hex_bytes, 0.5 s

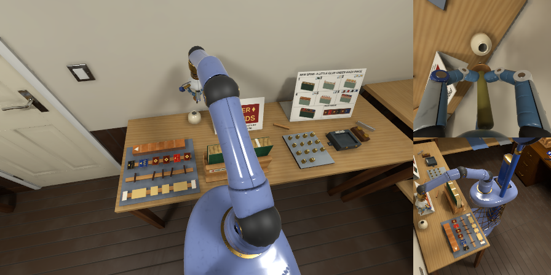R -53 585 706, -6 98 19, -17 -20 97, 11, tips 0 -14 132, 11 6 132, -11 6 132. Base. Head -10 54. Camera 1596, 0 81 59, 100 0 0

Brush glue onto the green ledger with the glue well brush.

4B746A4E7800800800FFF800800800800800800800800800800800800800800
